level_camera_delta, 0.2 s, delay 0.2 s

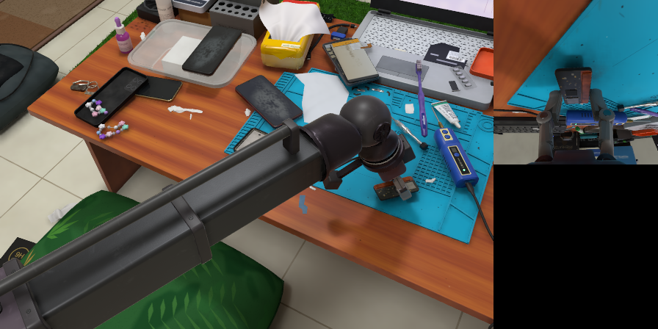R 205 686 527, 40 91 11, -24 0 97, 32. Camera 717, -6 76 65, 100 8 0

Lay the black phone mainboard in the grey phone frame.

R500489500500500500490
